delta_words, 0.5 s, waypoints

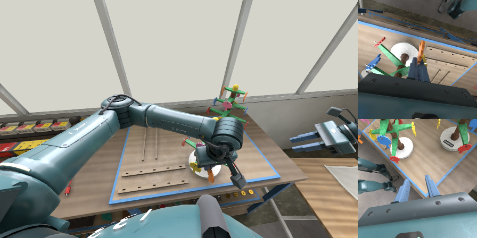R 457 374 295, -58 76 28, 44 1 90, 40. L 104 404 219, -3 99 17, -99 0 -16, 4. Base. Camera 617, 0 64 77, 100 0 0

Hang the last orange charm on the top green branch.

R right 0 tipaway 0 L right 109 up 51 away 35 tipaway 2 cw 30 tipright 1 close 3 B500500500
